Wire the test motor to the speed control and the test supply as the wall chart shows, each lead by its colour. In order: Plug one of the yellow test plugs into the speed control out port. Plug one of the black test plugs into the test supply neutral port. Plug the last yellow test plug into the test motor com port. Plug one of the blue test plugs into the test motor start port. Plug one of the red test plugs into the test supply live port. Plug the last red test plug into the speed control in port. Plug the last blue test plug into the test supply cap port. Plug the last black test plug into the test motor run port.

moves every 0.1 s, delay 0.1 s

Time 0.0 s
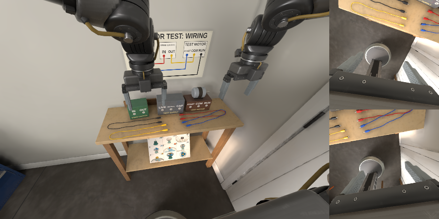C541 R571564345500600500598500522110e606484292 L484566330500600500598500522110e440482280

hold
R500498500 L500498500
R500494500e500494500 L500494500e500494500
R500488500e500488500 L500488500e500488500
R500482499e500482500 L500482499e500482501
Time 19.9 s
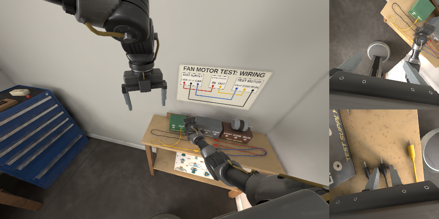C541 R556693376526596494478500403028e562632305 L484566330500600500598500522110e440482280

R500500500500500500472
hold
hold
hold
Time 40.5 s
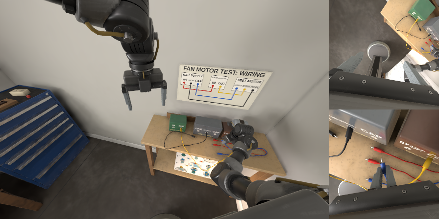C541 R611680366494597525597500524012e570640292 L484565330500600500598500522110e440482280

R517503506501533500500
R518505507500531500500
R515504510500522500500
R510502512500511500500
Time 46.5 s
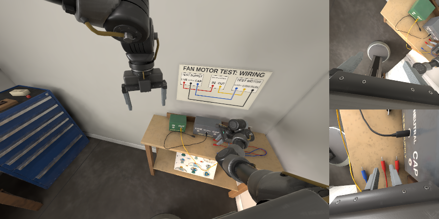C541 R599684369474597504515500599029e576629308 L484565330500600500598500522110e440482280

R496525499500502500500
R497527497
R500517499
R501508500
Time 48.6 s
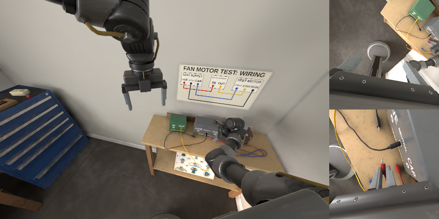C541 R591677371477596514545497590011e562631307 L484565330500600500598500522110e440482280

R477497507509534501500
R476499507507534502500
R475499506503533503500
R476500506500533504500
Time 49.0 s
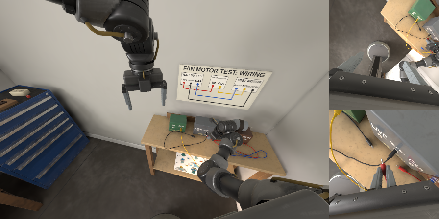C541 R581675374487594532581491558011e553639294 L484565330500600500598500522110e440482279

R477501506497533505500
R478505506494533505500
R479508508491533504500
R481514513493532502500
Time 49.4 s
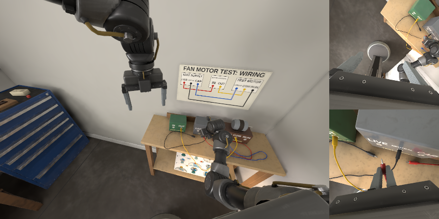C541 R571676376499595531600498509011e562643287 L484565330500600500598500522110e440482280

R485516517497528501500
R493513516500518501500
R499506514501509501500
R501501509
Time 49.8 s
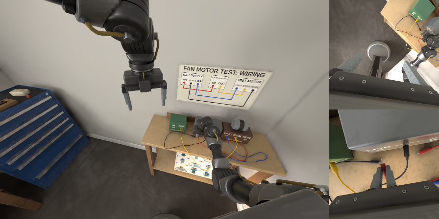C541 R566681382507597525597499477012e568640292 L484566330500600500598500522110e440482279

hold
hold
hold
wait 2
R501500503
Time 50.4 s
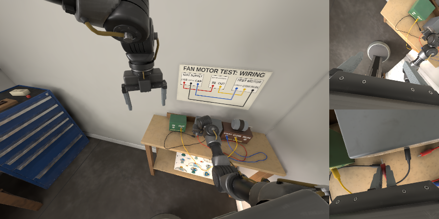C541 R566682384507596526597500474012e569639294 L484565330500600500598500522110e440482280

R503501506
R503501508500501500500
R503500507
R502500507
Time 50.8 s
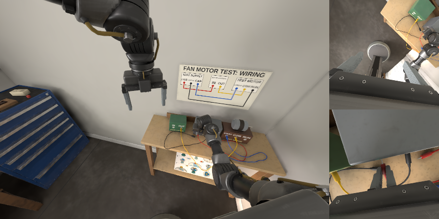C541 R567682386507596525596500474012e569638295 L484565330500600500598500522110e440482280

R503499508
R504500511
R504500512
R504500510
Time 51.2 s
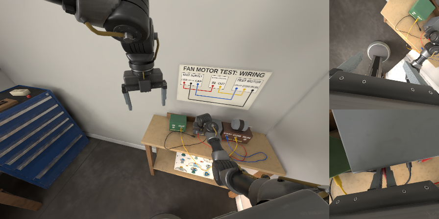C541 R568682390507597525597500474012e570636299 L484565330500600500598500522110e440482280

hold
R502500503
R501500501
R500501499
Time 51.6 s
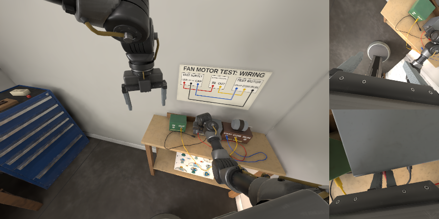C541 R568682390507597525597500474012e570636300 L484565330500600500598500522110e440482280

R500501498
R500501497
hold
hold
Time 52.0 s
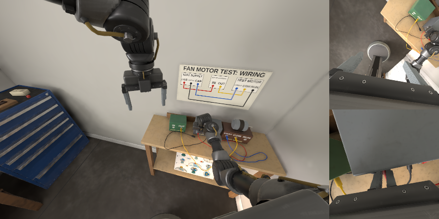C541 R568682389507596526596500474012e570636298 L484566330500600500598500522110e440482279

R500500498499500500521
hold
hold
R499500498
hold
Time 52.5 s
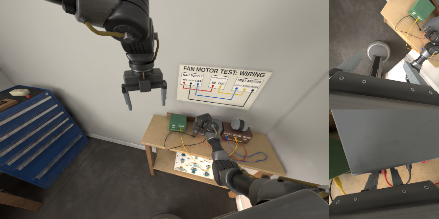C541 R568682389507596525596500474033e570636299 L484565330500600500598500522110e440482280

hold
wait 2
R500498498500498500500
R497489490500491500500
R495480480500484499500
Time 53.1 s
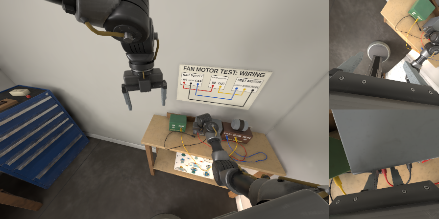C541 R568682389507596525597500475033e569636298 L484565330500600500598500522110e440482280

R497484476500477498500
R502493478500472498536
R511500484500470497500
R518502489500470497500
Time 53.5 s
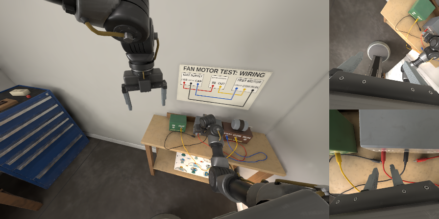C541 R568676380499596527600498510041e562641291 L484565330500600500598500522110e440482280

R523502492500470497500
R525502493500470497500
R526502493501470497500
R526503492502470497500
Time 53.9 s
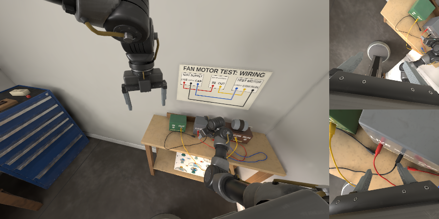C541 R576677377493596526589494546069e559640293 L484565330500600500598500522110e440482279

R525503493502470497500
R526502493502470498500
R526502493502470498500e511486522
R526504493502471498500
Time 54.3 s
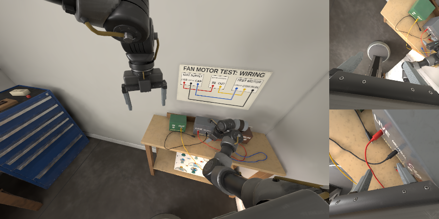C541 R586678374485596524562490578069e560636299 L484565330500600500598500522110e440482280

R523509498502474498500
R519512502501480499500
R512509502501489500500
R505504500
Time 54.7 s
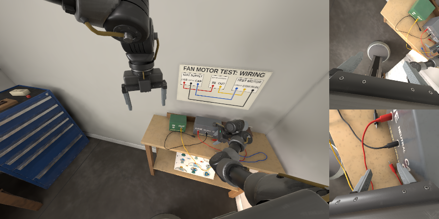C541 R595682373479596520529486595069e570632304 L484565330500600500598500522110e440482280

R500500500500500500500
hold
hold
R505506498499500500508
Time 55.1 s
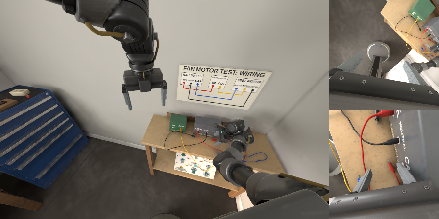C541 R597683373478596520526486596069e573632304 L484565330500600500598500522110e440482280

R509512497498500500500
R508516497
R502515499
R499513499499500501500
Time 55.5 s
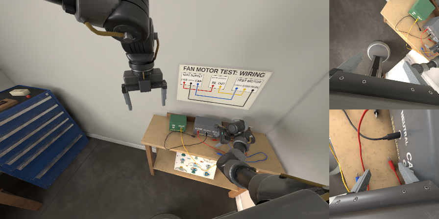C541 R599687372478596518526488596077e577633302 L484565330500600500598500522110e440482280

R499508500498500501500
R500507500498500501500
R500506500498500500500
R500504499
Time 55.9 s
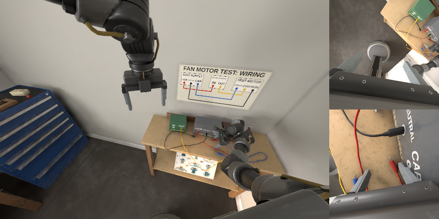C541 R599691372477596516526490596077e581633301 L484565330500600500598500522110e440482280

R500501500499500500460
R500501499498500501460
R499501498497500501460
R499502496495500501460
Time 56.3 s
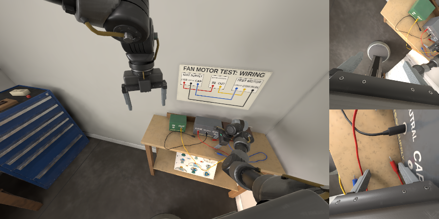C541 R599692372477596513526493596071e582632302 L484565330500600500598500522110e440482280

R499502495494500501460
R500501497496500501460
R500500499499500501472
R500500500
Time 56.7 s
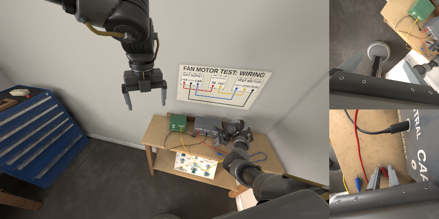C541 R599693371475597507526500597013e583631303 L484565330500600500598500522110e440482280

hold
hold
R499500500500500500510
hold
hold
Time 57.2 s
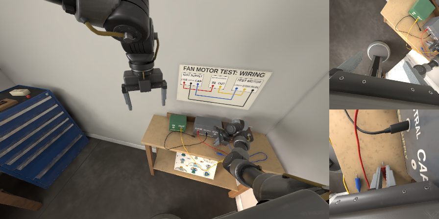C541 R598693371475596507526500597016e583631303 L484565330500600500598500522110e440482280

R500500500
hold
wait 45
R500499500
hold
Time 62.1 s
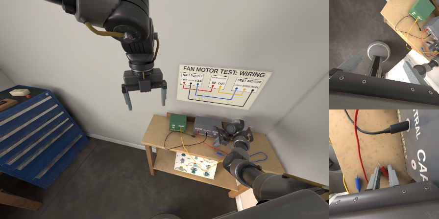C541 R598693371475596507526500597022e583631303 L484565330500600500598500522110e440482280

R502499499
R508499498
R510499497
hold
